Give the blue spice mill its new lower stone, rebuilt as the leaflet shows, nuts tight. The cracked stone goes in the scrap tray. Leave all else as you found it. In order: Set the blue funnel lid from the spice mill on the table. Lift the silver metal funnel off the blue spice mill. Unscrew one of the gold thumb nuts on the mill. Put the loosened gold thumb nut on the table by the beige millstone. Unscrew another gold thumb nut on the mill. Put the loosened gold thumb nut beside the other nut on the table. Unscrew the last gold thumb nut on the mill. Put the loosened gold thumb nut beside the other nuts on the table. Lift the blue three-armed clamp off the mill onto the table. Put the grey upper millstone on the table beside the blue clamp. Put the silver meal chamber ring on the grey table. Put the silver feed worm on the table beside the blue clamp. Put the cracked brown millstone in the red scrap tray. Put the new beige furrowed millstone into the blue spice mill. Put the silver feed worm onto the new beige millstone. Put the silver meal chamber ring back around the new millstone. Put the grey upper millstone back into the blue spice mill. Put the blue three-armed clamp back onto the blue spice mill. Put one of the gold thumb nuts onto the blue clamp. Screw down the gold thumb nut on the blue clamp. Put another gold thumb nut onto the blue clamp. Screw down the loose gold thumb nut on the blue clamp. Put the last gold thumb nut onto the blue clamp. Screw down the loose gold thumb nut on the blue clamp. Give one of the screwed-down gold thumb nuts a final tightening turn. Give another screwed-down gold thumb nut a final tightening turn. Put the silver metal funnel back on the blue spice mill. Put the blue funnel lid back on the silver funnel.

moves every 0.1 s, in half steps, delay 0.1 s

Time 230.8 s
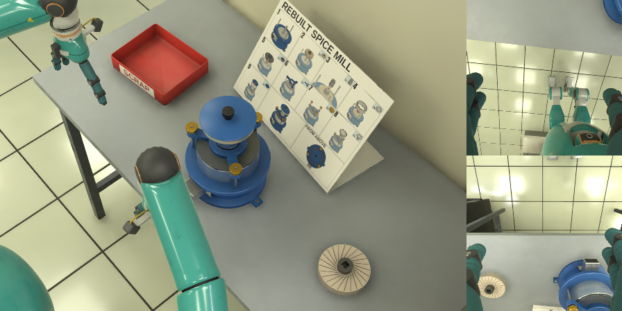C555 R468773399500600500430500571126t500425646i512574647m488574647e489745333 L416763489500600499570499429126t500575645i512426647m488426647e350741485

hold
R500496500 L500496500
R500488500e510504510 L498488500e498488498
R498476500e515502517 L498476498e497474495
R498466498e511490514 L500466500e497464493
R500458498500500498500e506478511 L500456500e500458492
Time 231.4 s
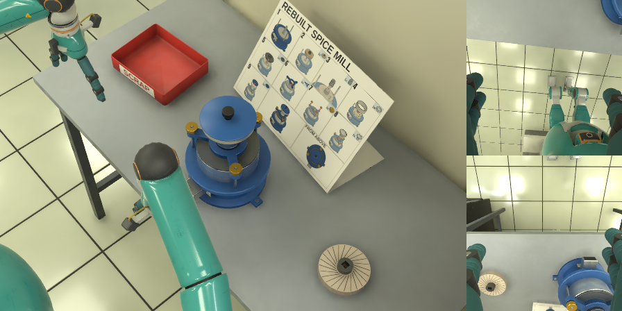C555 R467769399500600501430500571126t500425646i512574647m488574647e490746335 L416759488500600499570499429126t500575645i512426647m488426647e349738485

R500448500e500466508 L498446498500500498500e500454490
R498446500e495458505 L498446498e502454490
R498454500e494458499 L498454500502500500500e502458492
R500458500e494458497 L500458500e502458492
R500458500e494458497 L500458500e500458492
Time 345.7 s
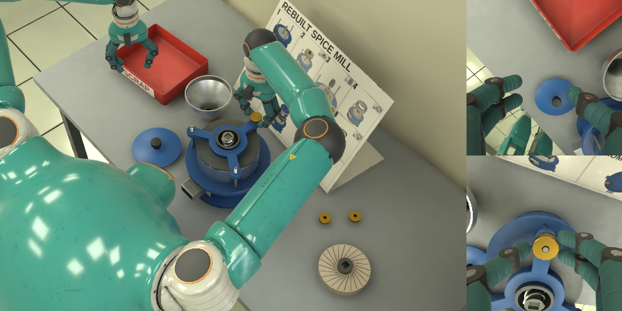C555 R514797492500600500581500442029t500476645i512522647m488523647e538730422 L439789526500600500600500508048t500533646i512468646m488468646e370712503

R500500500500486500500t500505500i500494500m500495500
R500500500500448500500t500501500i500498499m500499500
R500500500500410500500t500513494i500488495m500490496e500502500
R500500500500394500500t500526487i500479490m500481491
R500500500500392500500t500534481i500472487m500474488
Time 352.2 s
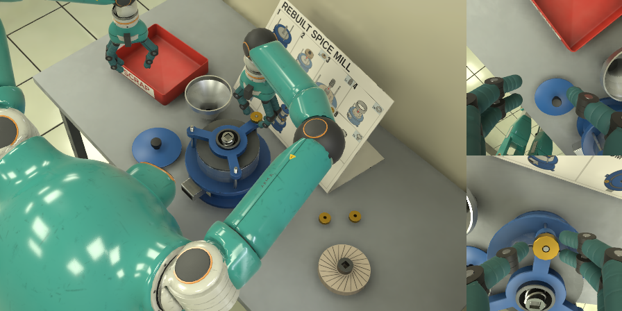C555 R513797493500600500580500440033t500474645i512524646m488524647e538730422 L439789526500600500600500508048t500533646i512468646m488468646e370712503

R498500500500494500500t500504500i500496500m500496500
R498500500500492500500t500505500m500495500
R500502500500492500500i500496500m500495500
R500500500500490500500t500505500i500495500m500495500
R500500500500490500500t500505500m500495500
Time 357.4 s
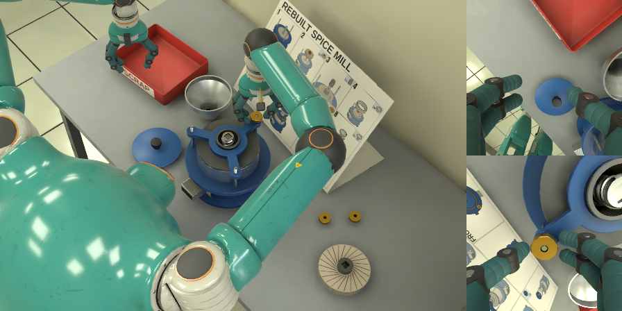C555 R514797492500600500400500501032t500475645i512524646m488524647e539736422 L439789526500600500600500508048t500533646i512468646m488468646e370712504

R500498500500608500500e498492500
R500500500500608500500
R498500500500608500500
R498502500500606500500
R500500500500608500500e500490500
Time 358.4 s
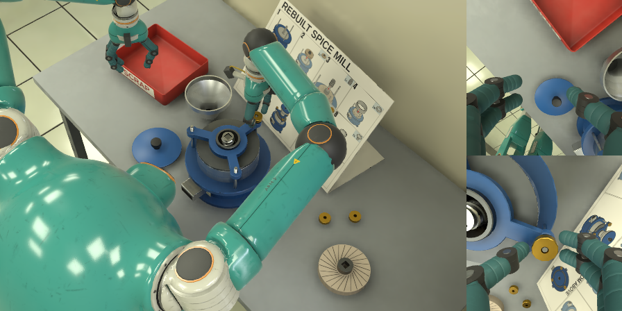C555 R513797492500600500540500592032t500475645i512524646m488524647e539733422 L439789526500600500600500508048t500533646i512468646m488468646e370712504

R500500500500608500500e498492502
R500500500500608500500
R500498500500608500500
R500500502500608500500e496490501
R500500502500608500500
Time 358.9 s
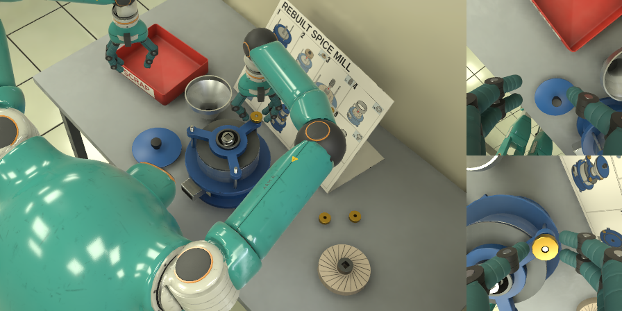C555 R513797492500600500600500503032t500475645i512524646m488524647e539731422 L439789526500600500600500508048t500533646i512468646m488468646e370712503

R500500500500600500500
R500502500500562500500
R500500500500522500500
hold
hold
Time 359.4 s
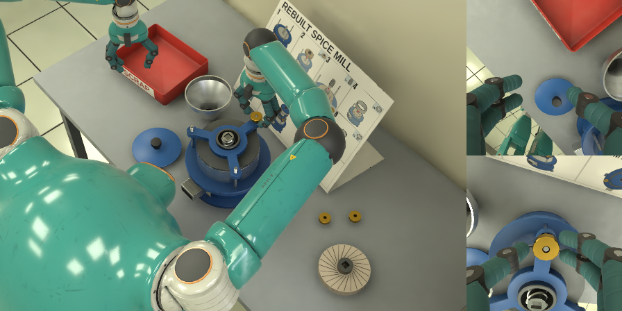C555 R513797493500600500579500439032t500475645i512524646m488524647e538730422 L439789526500600500600500508048t500533646i512468646m488468646e370712503

R502500500500494500500t500503500i500496500m500495500
R502500500500490500500t500504500
R502500500500490500500i500495500m500494500
R500500500500492500500t500504500i500495500m500494500
R500500500500492500500t500499500i500495500m500499499
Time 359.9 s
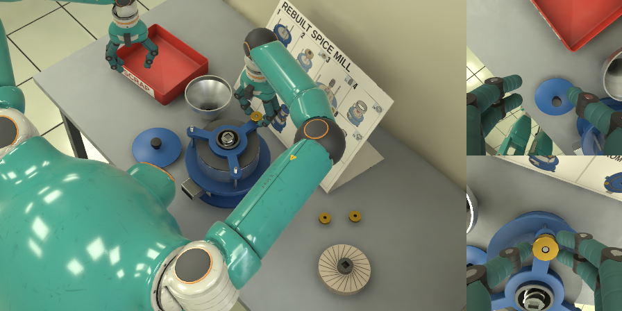C555 R514797493500600500581500442026t500478645i512521646m488521647e538730422 L439789526500600500600500508048t500533646i512468646m488468646e370712503

R500500500500484500500t500499500i500499500m500500499
R500500500500448500500t500505499i500497499m500495498e500496502
R498500500500410500500t500510497i500494498m500491498
R498498500500394500500t500510497i500493498m500491498
R500498500500392500500i500493497
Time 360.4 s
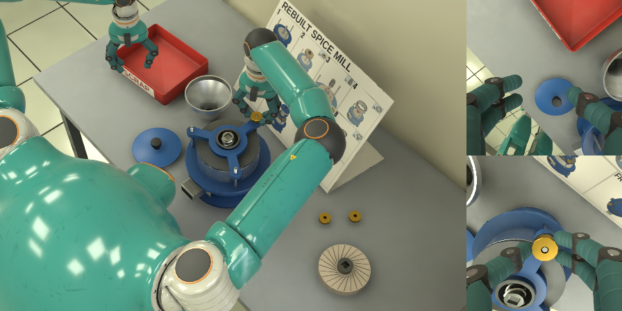C555 R514797492500600500598500479022t500479645i512518647m488518646e538730422 L439789526499600500600500508048t500533646i512468646m488468646e370712504

R500500500500392500500t500510497i500492497m500491497e500504498
R500498500500390500500t500511496i500492497m500491497
R500498500500392500500t500512496i500492497m500490497
R500498500500392502500
R502498500500390502500e502502498
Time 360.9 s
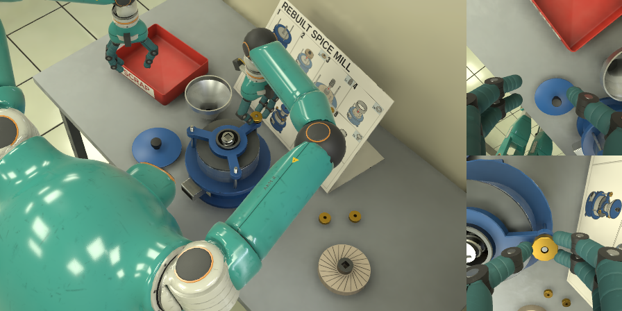C555 R514797492501600500568500573021t500479645i512517646m488517646e539733422 L439789526500600500600500508048t500533646i512468646m488468646e370712503

R502498500500390500500
R502498500502390500500
R502498500500392500500
R502498500500392500500e498502500
R502498500500392500500
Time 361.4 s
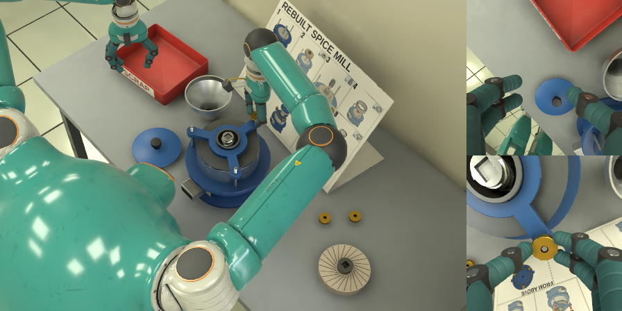C555 R514797492500600500481500598021t500479645i512517646m488517646e540735422 L439789526500600500600500508048t500533646i512468646m488468646e370712504

R502498500500390500500
R502500502500390500500e500502502
R502498502500392500500
R502498502500390500500
R502498502500392500500
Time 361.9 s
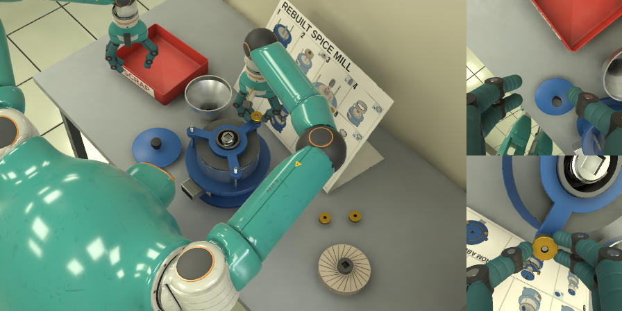C555 R514797492500600500403500523021t500480645i512518646m488517647e540736422 L439789526500600500600500508048t500533646i512468646m488468646e370712504

R502498502500392500500e498500502
R500498502500392500500
R500498502500390500500
R499498504500392500500e500500502
R500498502500390500500
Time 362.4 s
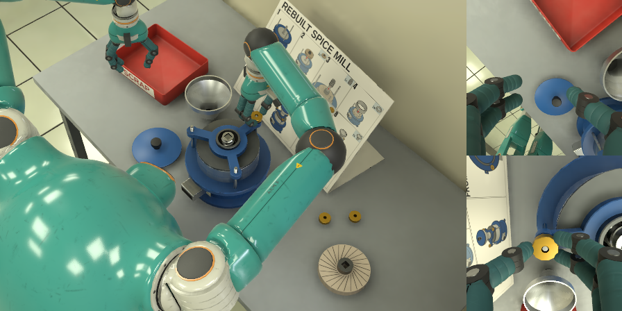C555 R514797492500600500423500436021t500480645i512518646m488518647e539737422 L439789526500600500600500508048t500533646i512468646m488468646e370712503

R500498502500390500500
R500498502500398500500
R500498502500438500500
R500498502500478500500m500489496
hold
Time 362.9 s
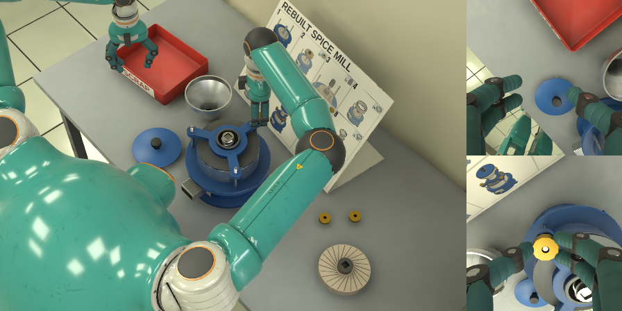C555 R514797493500600500513500401021t500480645i512518646m488518647e539738422 L439789526500600500600500508048t500533646i512468646m488468646e370712504

hold
R500498502500506500500t500508497i500493498m500491497e498492500
R500498502500510500500t500503499i500498499m500497499
R500498500500518500500t500499500i500501500m500501500
R500500500500530500500t500498500i500502500m500502500
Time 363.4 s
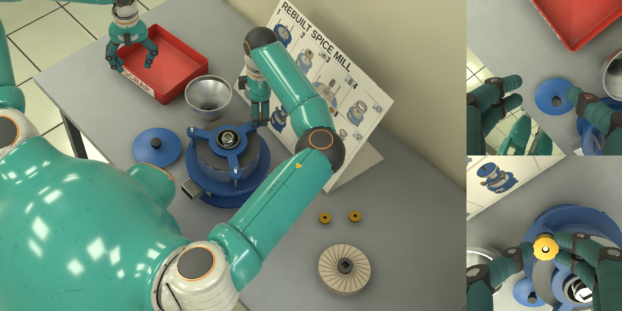C555 R514797493500600500511500401021t500480645i512518646m488519647e539738422 L439789526500600500600500508048t500533646i512468646m488468646e370712503

R500500500500562500500t500497500i500503500m500503500
R500500500500594500500t500496500i500504500m500503500
R500502500500608500500e500492500
R500502500500608500500m500503500
R500500498500608500500
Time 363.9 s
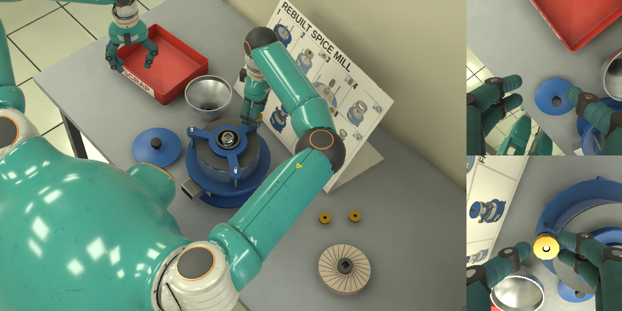C555 R514797493500600500447500415030t500476645i512523647m488523647e539737422 L439789526500600500600500508048t500533646i512468646m488468646e370712504

R500500498500610500500i500501500m500501499
R500500500500610500500e498492500
R500500500500610500500
R500498498500610500500
R500502498498610500500
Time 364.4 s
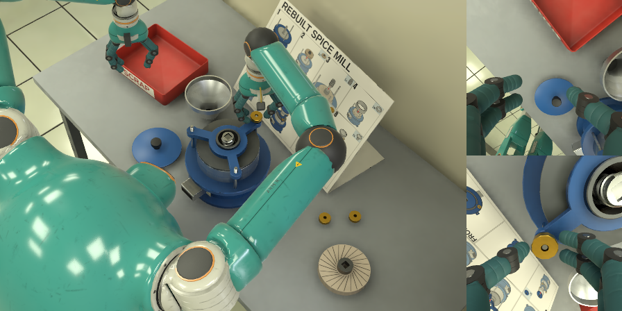C555 R514796493500600501400500502032t500475645i512524647m488524646e539736422 L439789526500600500600500508048t500533646i512468646m488468646e370712503

R500500500498608500500e500492502
R500498500500608500500t500499500
R500498500500608500500
R498498500500610500500e498490500
R498502500500610500500
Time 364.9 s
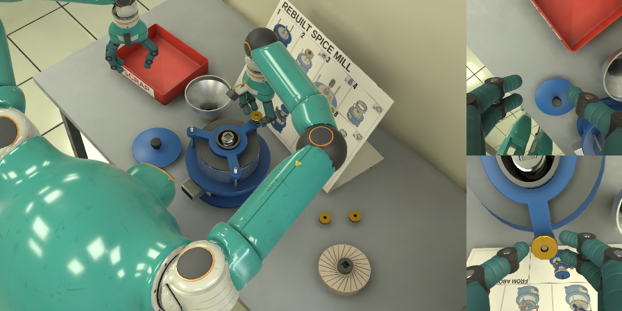C555 R514797492500600500452500588033t500474645i512524647m488524646e540735422 L439789526500600500600500508048t500533646i512468646m488468646e370712504

R500500500500608498500
R500500500500608500500
R498500500500608500500e498490500
R498500500500610500500
R498500500500610500500
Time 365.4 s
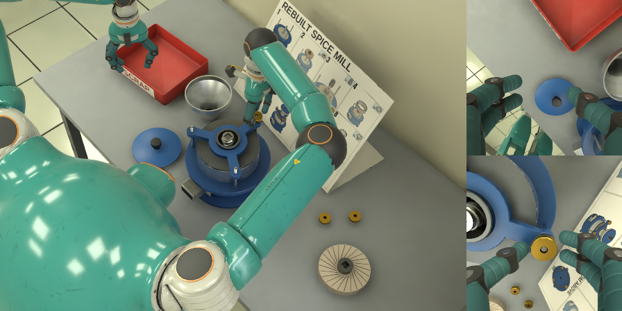C555 R514797492500600500552500586033t500474645i512524647m488524646e539733422 L439789526500600500600500508048t500533646i512468646m488468646e370712504

R500502500500608500500
R500500502500608500500e496488501
R500500502500610500500
R500498502500610500500
R502502500498608500500
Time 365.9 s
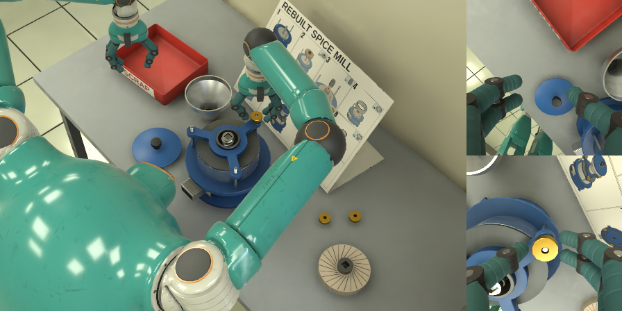C555 R513797493500600500600500498033t500474645i512524647m488524646e538731422 L439789526500600500600500508048t500533646i512468646m488468646e370712503

R502500500500600500500e498488502
R500500500500564500500
hold
hold
R500500500500500500500
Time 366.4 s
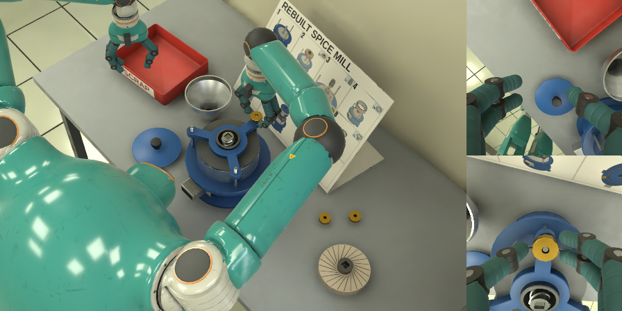C555 R514797493500600500576500435033t500474645i512524647m488524646e538729422 L439789526500600500600500508048t500533646i512468646m488468646e370712504

hold
Rt500504500i500496500m500496500
R500500500500496500500t500505500i500495500
R500500500500492500500i500495500m500496500
R500500500500492500500t500505500i500495500m500496500
R500500500500490500500t500500501i500495500m500496500
R500500500500490500500t500501500i500499500m500500501
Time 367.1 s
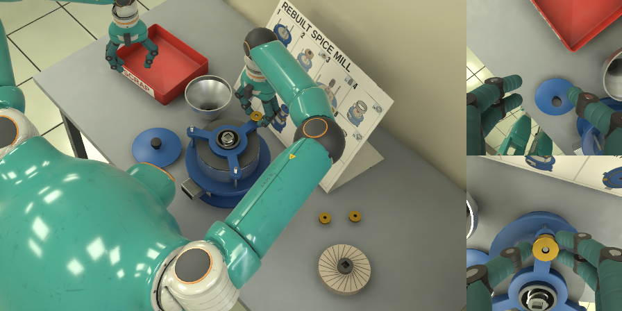C555 R514797493500600500578500438025t500478646i512520647m488521646e538730422 L439789526500600500600500508048t500533646i512468646m488468646e370712503

R500500500500484500500t500506498i500496498m500497499
R500500500500448500500t500511496i500493497m500494498
R500500500500410500500t500514494i500490496m500490496
R500500498500394500500t500512495m500491497e502504498
R500500498502392500500t500513495i500490497m500490497
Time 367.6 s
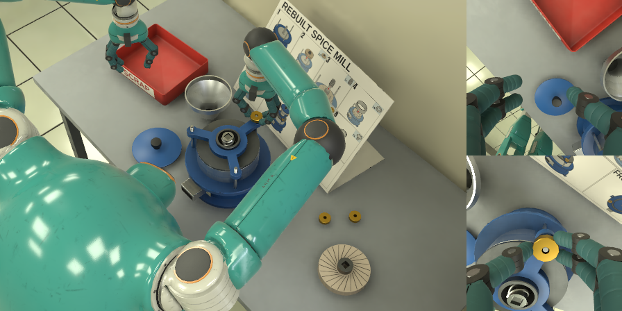C555 R514797493500600500594500465022t500480645i512518646m488519646e538731422 L439789526500600500600500508048t500533646i512468646m488468646e370712504

R500498500502390500500m500491497
R502500500500390500500
R502500500500390500500e500502500
R502498500500390500500
R502498500500390500500
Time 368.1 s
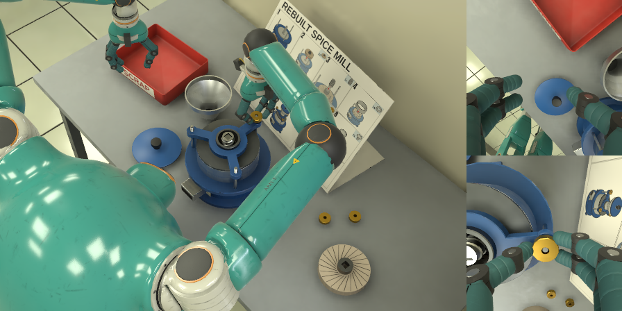C555 R513797492500600500570500571021t500480645i512517646m488518646e539733422 L439789526500600500600500508048t500533646i512468646m488468646e370712503

R502500500500390500500
R502500500500392500500e500502500
R502498502500390500500
R502498502500388500500
R502500502500388500500
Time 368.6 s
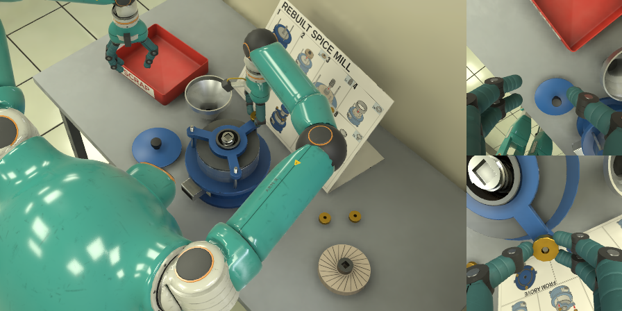C555 R514797492500600500474500597021t500480645i512518646m488518646e539734422 L439789526500600500600500508048t500533646i512468646m488468646e370712503

R502500502500390500500e500500502
R502498502500392500500
R501498504500390500500
R499498504500388500500
R499498504500390500500e498500502
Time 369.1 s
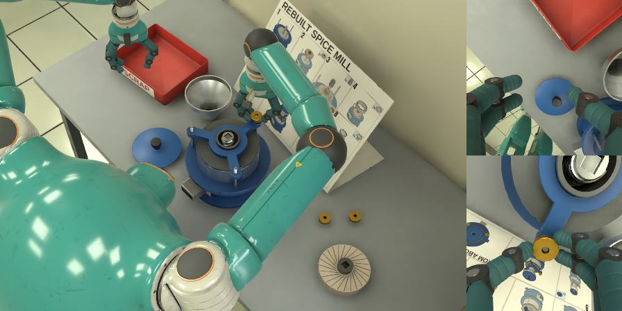C555 R514797492500600500403500525021t500480645i512518646m488518646e540736422 L439789526500600500600500508048t500533646i512468646m488468646e370712504

R499500504500390502500
R499498504500390500500
R498498502500388500500e500500500
R498500502500390500500
R498498502500390502500
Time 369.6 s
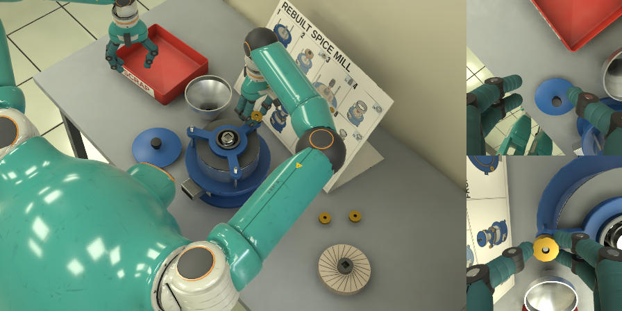C555 R514797492501600500430500429021t500481645i512518646m488519646e539737422 L439789526500600500600500508048t500533646i512468646m488468646e370712504

R498498502500390502500e498500500
R498500502502396500500
R498500502502436500500
R498500500500476500500
hold
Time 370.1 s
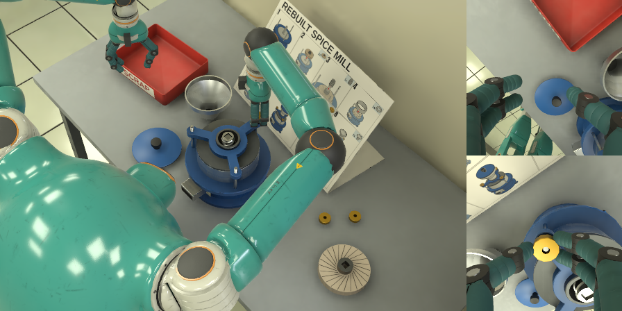C555 R514797493500600500512500401021t500481645i512518646m488519646e539738422 L439789526500600500600500508048t500533646i512468646m488468646e370712503

hold
R498498500500506500500t500509497i500493498m500493498
R498498500500510500500t500503499i500497499m500498499
R498500500500516500500t500499500i500501500m500501500
R498500500500530500500t500498500i500502500m500502500
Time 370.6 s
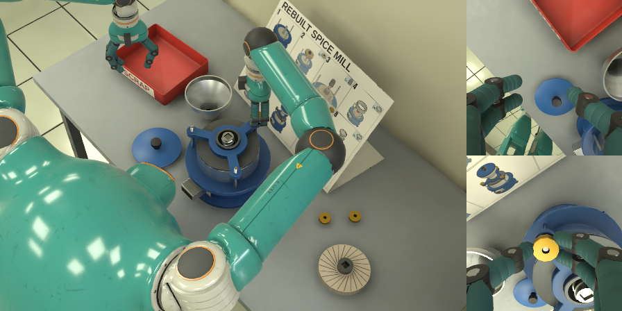C555 R514797493500600500511500401021t500480645i512518647m488519646e539738422 L439789526500600500600500508048t500533646i512468646m488468646e370712504

R500500500500562500500t500497500i500503500m500503500
R500500500500594500500t500497500i500503500m500503500e500494500
R500500500500606500500i500503500
R502500500500610500500i500503500
R502500498500610500500t500499500m500501500e500494498
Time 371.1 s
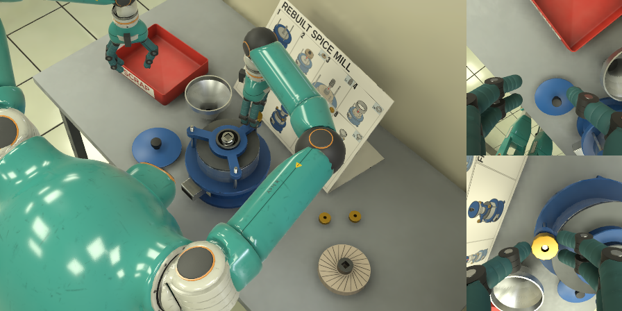C555 R514797493500600500456500410028t500477645i512522647m488523646e539737422 L439789526500600500600500508048t500533646i512468646m488468646e370712504

R502500498500610500500t500499500
R500498500500610500500t500499500m500501500
R500500500500610500500t500499500
R500500500500608500500e500490500
R500500498500608500500
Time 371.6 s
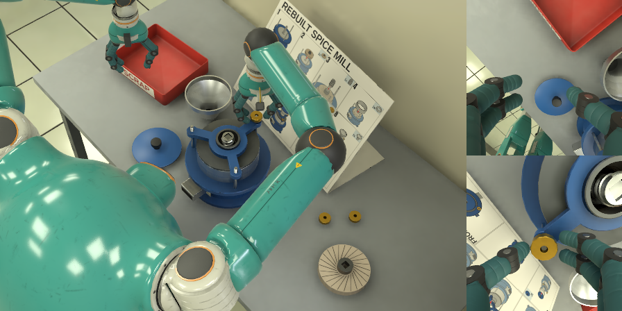C555 R514797492500600500400500504032t500475645i512524647m488524646e539737422 L439789526500600500600500508048t500533646i512468646m488468646e370712503

R500498498498610500500
R500500500500610500500
R500500500500608500500e500492500
R500500500500608500500
R498500500500610500500
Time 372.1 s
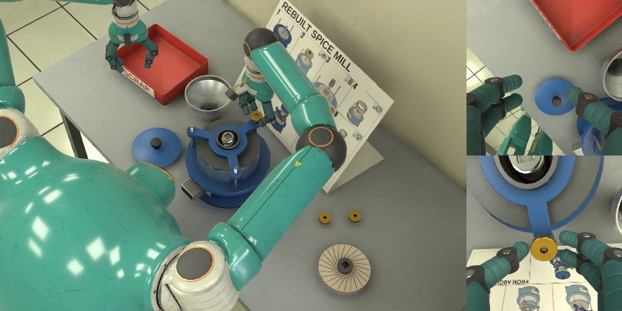C555 R514797492500600500453500588033t500475645i512524647m488524646e539735422 L439789526500600500600500508048t500533646i512468646m488468646e370712504

R498500500500610500500e498492500
R500500500500608500500
R500498500500612500500
R500502500498612500500e498492502
R500500500500608500500
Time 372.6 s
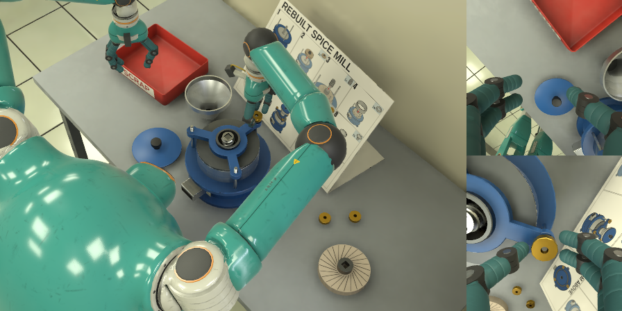C555 R514797492500600500554500584033t500475645i512524647m488524646e539733422 L439789526500600500600500508048t500533646i512468646m488468646e370712503

R498500502500608500500
R500498500500610500500
R500500500500610500500e496488501
R500500502500610500500
R500500502500608500500
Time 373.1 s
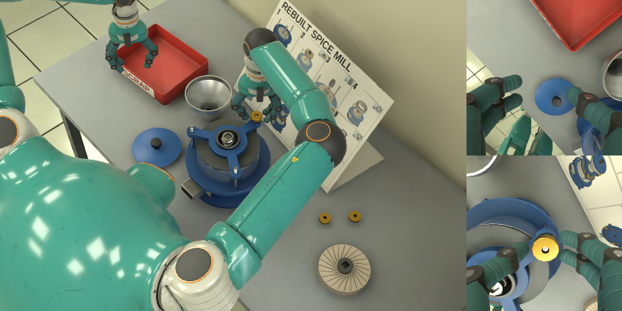C555 R513797492500600500600500507033t500475645i512524647m488524646e539731422 L439789526500600500600500508048t500533646i512468646m488468646e370712503

R500502500498604500500
R500500500498564500500
hold
hold
hold
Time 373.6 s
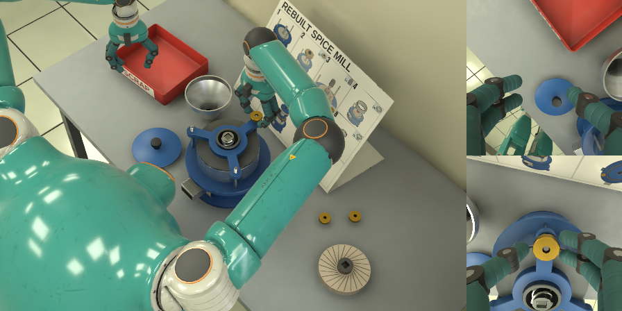C555 R513797493500600500574500433033t500475645i512524647m488524646e538730422 L439789526500600500600500508048t500533646i512468646m488468646e370712503

R502500500502496500500t500505500i500495500m500495500e500492500
R502500500502492500500e500492498
R502498500500490498500i500495500e500498500
R500500500500490500500t500505500i500494500m500495500
R500500500500492500500t500499500i500494500m500499500
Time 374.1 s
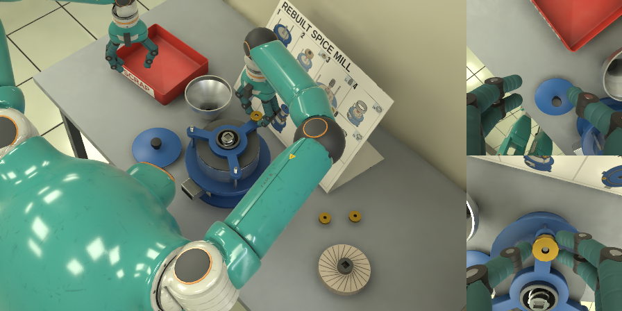C555 R514797493500600500577500436025t500478646i512520647m488521647e538729422 L439789526500600500600500508048t500533646i512468646m488468646e370712503

R500500500500484500500t500503499i500497499m500498499
R498500500500448500500t500508497i500494497m500494498
R498500500500410500500t500513495i500493496m500492497
R498500500500392500500t500510497i500494498m500494498e502504500
R500500500500390500500t500510497i500493498m500493498
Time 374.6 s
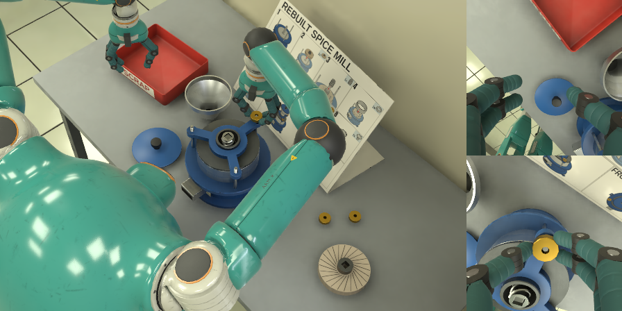C555 R514797493500600500596500472022t500480645i512518646m488519646e538731422 L439789526500600500600500508048t500533646i512468646m488468646e370712503

R500498498500388500500t500511497i500492498m500492498
R502498498500390500500t500512496i500491497m500491497
R502500500500390500500i500490497m500490497e502504498
R502500500500388500500
R502498500500390500500t500513495i500491497
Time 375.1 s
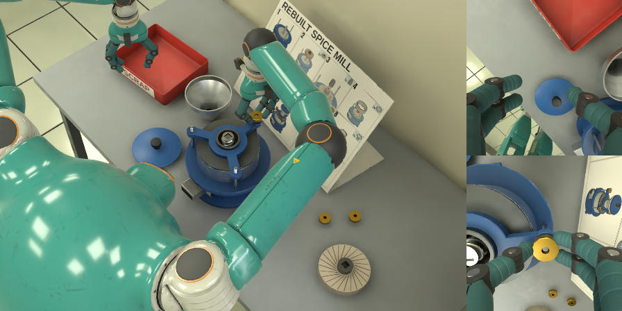C555 R513797492500600500572500570021t500480645i512518646m488519646e539733422 L439789526500600500600500508048t500533646i512468646m488468646e370712504

R502500500500390502500e500504498
R502500500500390502500
R502498502500390500500
R502500502500390500500
R502500502502390500500e500500500
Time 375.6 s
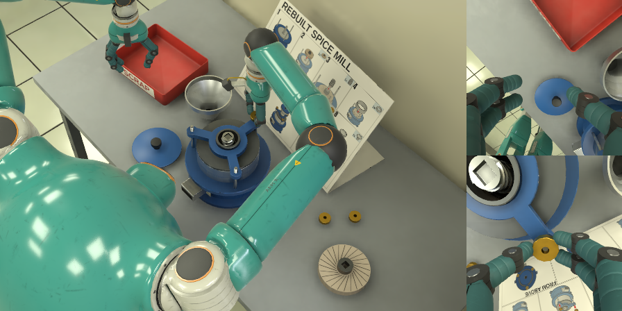C555 R514797492500600500475500597021t500480645i512518646m488518646e539735422 L439789526500600500600500508048t500533646i512468646m488468646e370712503

R502498502502390500500
R502498502500388500500
R499500504500390500500
R499498504500390500500e500500502
R500498502500390500500
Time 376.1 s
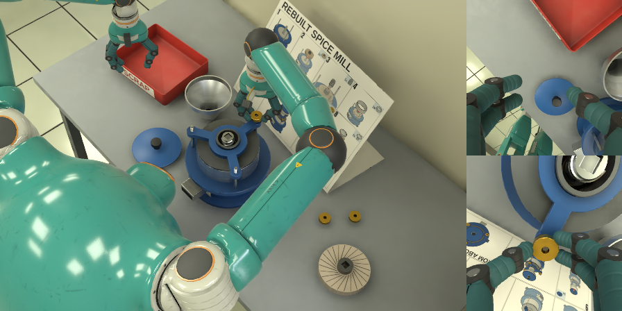C555 R514797492500600500403500526021t500480645i512518646m488518646e540736422 L439789526500600500600500508048t500533646i512468646m488468646e370712503

R499498504500390500500
R499498504500388500500
R498498502502390500500e498498500
R498500502500390500500
R498500502500390500500
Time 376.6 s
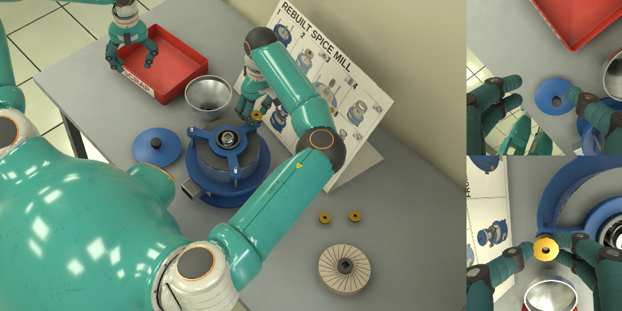C555 R514796493500600500423500436021t500481645i512518646m488519646e540737422 L439789526500600500600500508048t500533646i512468646m488468646e370712503

R498504500500388502500
R498500500500396500500e502500500
R500498500500438500500
R500498500500480500500
hold
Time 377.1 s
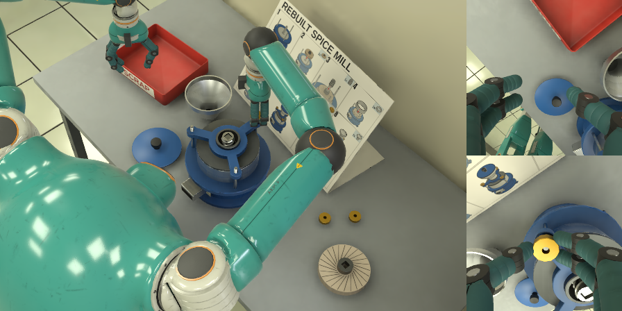C555 R514796493500600500512500401021t500481645i512518646m488519646e539738422 L439789526500600500600500508048t500533646i512468646m488468646e370712504

hold
R500490500
R500476500500502500500
R507458495500512500500
R516450489500530500500
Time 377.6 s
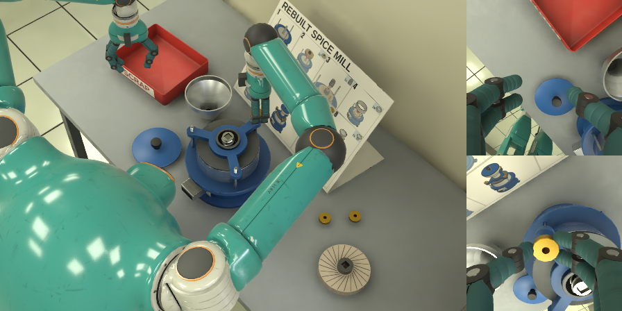C555 R514793493500600500512500401021t500481645i512518646m488519646e539736422 L439789526500600500600500508048t500533646i512468646m488468646e370712503

R537468477500562500500
R551496467500590500500e538490462
R560514463500604500500e541496457
R561522461500608500500e539502455
R559528458498608502500e537508454
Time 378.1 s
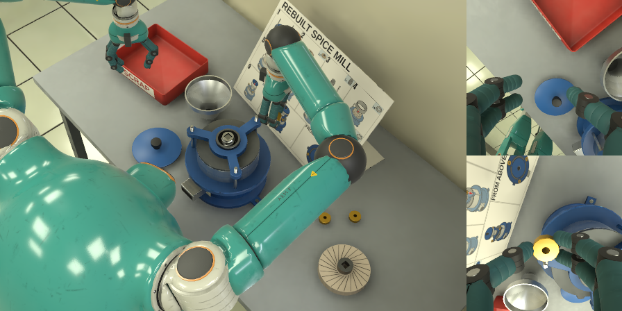C555 R526789485500600500442501419021t500481645i512518646m488519646e547732414 L439789526500600500600500508048t500533646i512468646m488468646e370712504

R555530460498606502500e535510456
R551536457498606500500e533512453
R543542455500606498500e532512451
R530554449500606498500e530518451
R519566443500608500500e528524450
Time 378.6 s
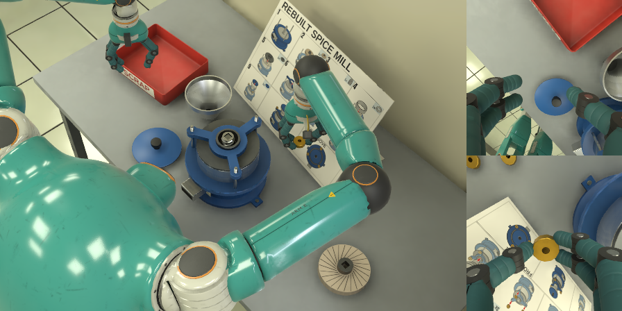C555 R540799473500600500400500507021t500481645i512518646m488519646e557735401 L439789526500600500600500508048t500533646i512468646m488468646e370712504

R509574441500604500500e524526452
R501580443500596500500e519530457
R494586448500584502500e515536464
R494586456500568502500
R497572475500540500500
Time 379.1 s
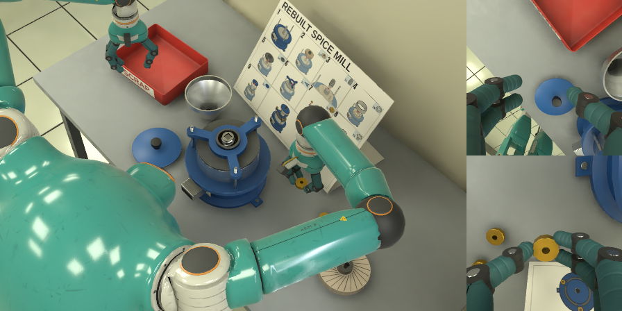C555 R541822458500600500443500582021t500481645i512518646m488519646e563743389 L439789526500600500600500508048t500533646i512468646m488468646e370712504

R500552492500514500500
R500528500
R500510500
R500500500500500500500
hold
hold
